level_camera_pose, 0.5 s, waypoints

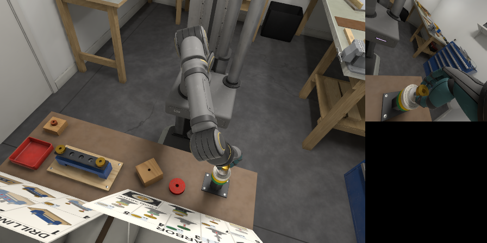R 180 594 333, 0 100 0, 90 0 43, 23, tips 13 22 104, 20 57 106, 5 57 105. Base. Camera 740, 7 77 64, 100 -9 0
R545649333500600500590500543023t500500500i500500500m500500500 B500500500

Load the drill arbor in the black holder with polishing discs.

R545652333500600500600500506008t501511498i499493499m500494498
